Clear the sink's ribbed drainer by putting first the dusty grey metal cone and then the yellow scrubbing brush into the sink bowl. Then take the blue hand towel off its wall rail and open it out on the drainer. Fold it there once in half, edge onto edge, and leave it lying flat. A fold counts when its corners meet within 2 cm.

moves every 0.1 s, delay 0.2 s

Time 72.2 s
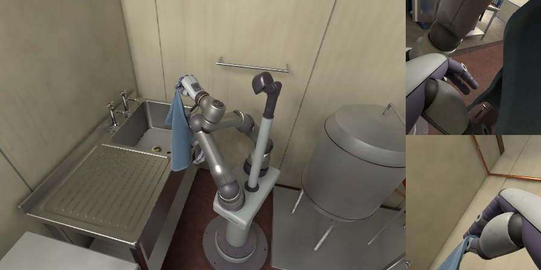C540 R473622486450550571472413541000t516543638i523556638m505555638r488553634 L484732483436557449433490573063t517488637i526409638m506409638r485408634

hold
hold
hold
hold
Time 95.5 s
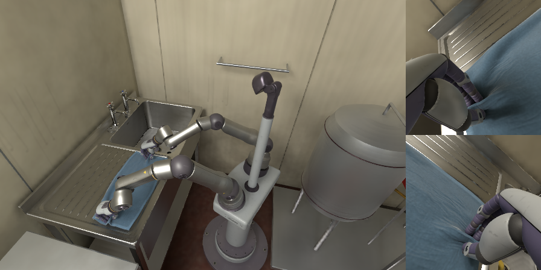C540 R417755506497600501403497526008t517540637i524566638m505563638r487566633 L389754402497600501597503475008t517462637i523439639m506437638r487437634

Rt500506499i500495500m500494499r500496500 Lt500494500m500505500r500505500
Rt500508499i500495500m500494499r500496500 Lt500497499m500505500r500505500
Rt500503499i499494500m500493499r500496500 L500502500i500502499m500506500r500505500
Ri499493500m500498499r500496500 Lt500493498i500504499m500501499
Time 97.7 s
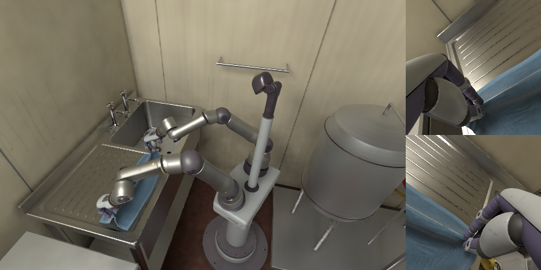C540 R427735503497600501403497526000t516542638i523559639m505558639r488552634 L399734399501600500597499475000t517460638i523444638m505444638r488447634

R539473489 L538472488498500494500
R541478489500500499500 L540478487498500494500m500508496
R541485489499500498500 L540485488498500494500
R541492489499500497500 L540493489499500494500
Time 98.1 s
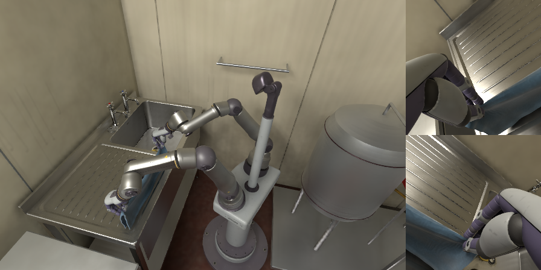C540 R443723498497600501403496526000t516542638i523559639m505558639r488552634 L416722394509600498596491475000t517460638i523444638m506444638r488447634

R540501490499500497500 L539501489499500494500
R536508490499500497500 L536508490499500495500
R529511492499500497500 L529511492499500496500t504466486
R522512494500500497500 L522511494499501497500
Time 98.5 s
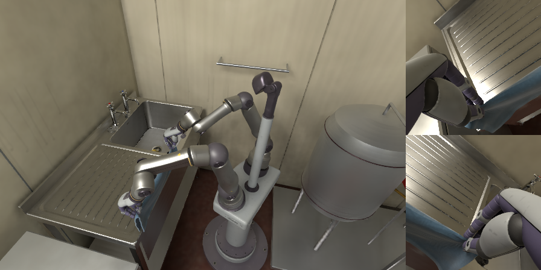C540 R462723493500600499403501526000t516542638i523559639m506558639r488552634 L434722389517599496595483475000t517460638i523444638m505444638r488447634

R515511496 L514511496499501497500
R510509497499500498500 L509509497499500498500i498520491
R505506499 L505506498m500509495
hold
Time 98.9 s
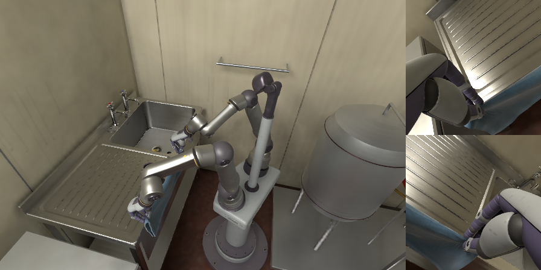C540 R468727492503600499403503526000t516542638i523558639m505558639r488552634 L440726387520598495595480475000t517460638i523444638m506444638r488447634

hold
hold
hold
hold
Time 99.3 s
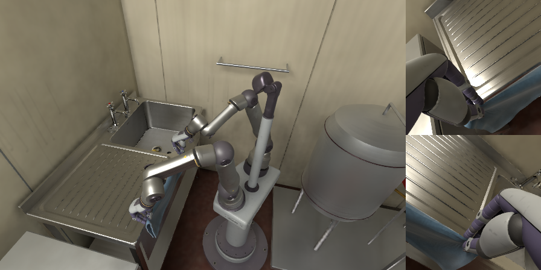C540 R468728491503600499403504526000t516542638i523558639m506558639r488552634 L441727387520598495595479475000t517460638i523444638m506444638r488447634

hold
hold
hold
hold
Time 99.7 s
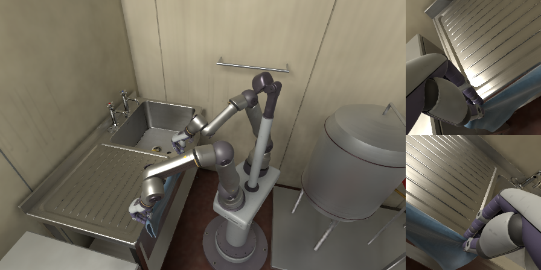C540 R468728491504600499403504526000t516542638i523558639m505558639r488552634 L441727387520598495595479475000t517460638i523444638m506444638r488447634

hold
hold
hold
hold
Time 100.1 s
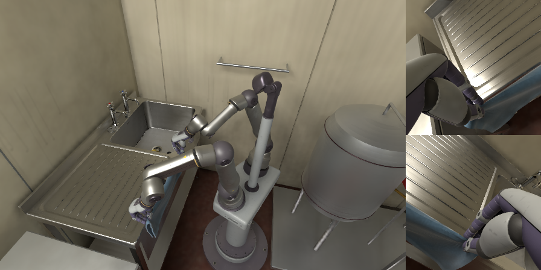C540 R468728491504600499403504526000t516542638i523558639m505558639r488552634 L441727387520598495595479475000t517460638i523444638m506444638r488447634

hold
hold
hold
hold
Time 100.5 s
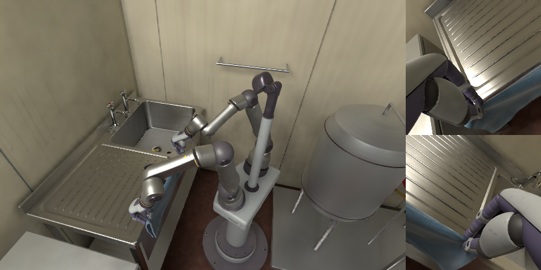C540 R468728491504600499403504526000t516542638i523558639m506558639r488552634 L441727387520598495595479475000t517460638i523444638m506444638r488447634

hold
hold
R498506501501500501500 L498506501
R495512501 L495512502500500501500
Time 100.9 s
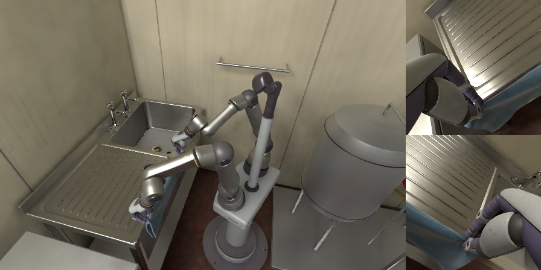C540 R468728491504600499403504526000t516542638i523558639m506558639r488552634 L441727387520598495595479475000t517460638i523444638m505444638r488447634

R490517502500500501500 L490516502501500503500
R486518504500500502500 L486518503502500505500
R479521506501500503500 L480521506502500507500
R473522507501500503500 L474522507502500509500
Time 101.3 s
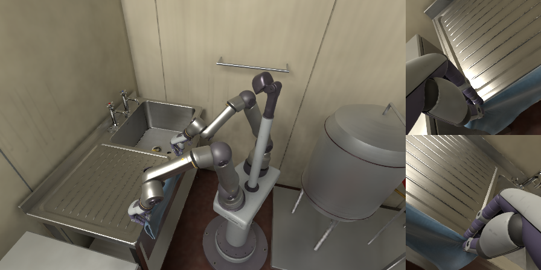C540 R464734493501600500403501526000t516542638i523559639m506558639r488552634 L436733388516599496595484474000t517460638i523444638m505444638r488447634

R467521509500500503500 L469520508502500509500
R464517510500500503500 L466517509502500509500
R462514510501500503500 L463515510502500508500
R461513510501500503500 L462513510502500507500
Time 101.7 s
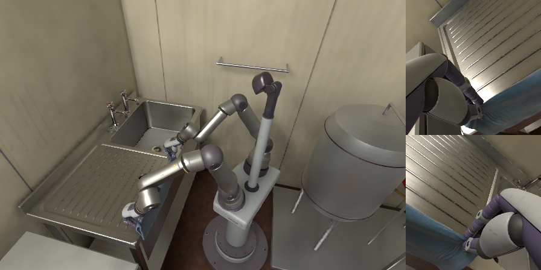C540 R448744497497600501403497526000t516542638i523559639m506558639r488552634 L421743392502600500597498474000t517459638i523443639m505444638r488447634

R462511511501500504500 L463511511502500506500
R463510510 L464510510501500506500m500509495
R465509509501500503500 L466509509501500505500
R468508508501500504500 L468508509501499504500
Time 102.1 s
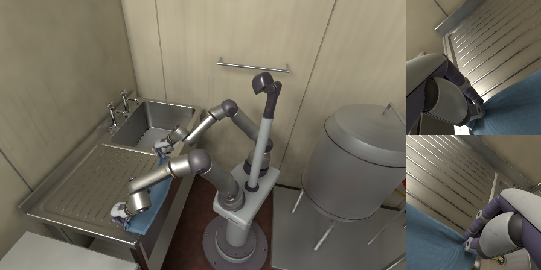C540 R434748501494600502404494526000t516542638i523559639m506558639r488552634 L406747396494600501596506474000t517459638i523443639m506444638r488447634

R471506508500500504500 L471507508501499504500
R473506507500500503500 L474507507501500503500
R478505506501500503500 L479506506501500503500
R482504505 L482504505
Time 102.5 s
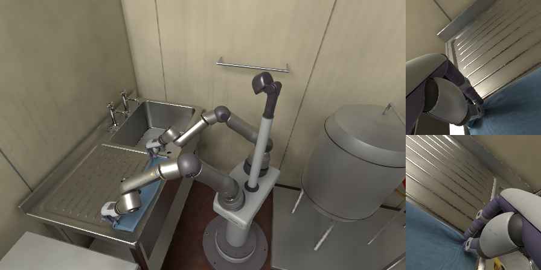C540 R420752504489599503404489525000t516542638i523559639m505558639r488552634 L392751400489599503596511475000t517459638i523443639m506444638r488447634

R486502504500500502500 L486502504500500502500
R490502502 L490502503
R494501501 L495501501
R498501501501500501500 L498501500501500501500
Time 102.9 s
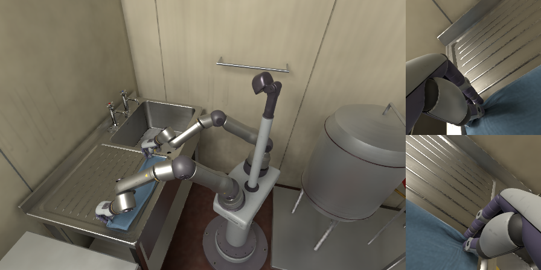C540 R414753506487599503404487525000t516542638i523559639m506558639r488552634 L387752401487599503596513475000t517459638i523443639m505443638r488447634

hold
hold
R498498501501501503500 L499498501500500503500
R497497500501500505500t504533485i498481492m500488494 L498497501501500505500i498520491
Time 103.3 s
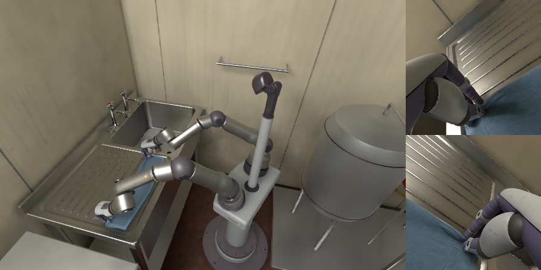C540 R414753506486599504404486525000t516542638i523559639m505558639r488552634 L386752401486599504596514475000t517459638i523443639m506443638r488447634

R498498500t503523490i499489495m500494496r500505501 Lt502477490i499512495m500503497r500495500
R499499499500500501500t501504496i500502498m500505498r499514501 L499499499t501496497i500495500m500493499r499487501
R500499500t500490499i501512500m500514500r498517500 Lt500509499i501488499m500490499r499484500
Rt500488500i501512500m500511499r499511499 Lt500511500i501486500m500488500r499489500
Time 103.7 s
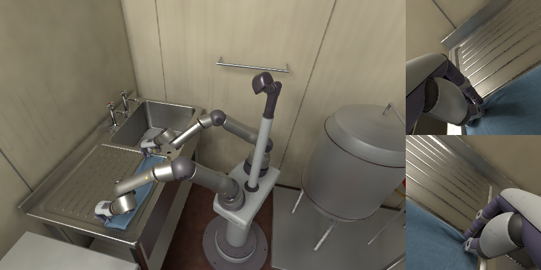C540 R413752506482598505405481525001t517542637i523560638m506559638r488557634 L385751402482598505595519475000t517458637i523442639m505441638r488442634

Rt500487500i501512499m500510499r499508499 Lt500513500i501486499m500489500r499492499
Rt500494500i500504499m500503499 Lt500506500i501495499m500494500
Rt500499500 Lt500501500i500500499m500498500
hold
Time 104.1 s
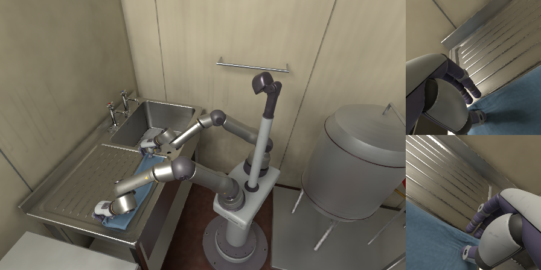C540 R413752506482598505405481525026t517530637i524573637m505572637r486572633 L385751402482598505595519475026t517470636i524426638m505428637r486429634

Rt500504499i500501500r500497500
Rt501508499i500499500m500499500
Rt500501500i500502500m500501500r500500501
Rt500502500i500499500m500499500r500499500
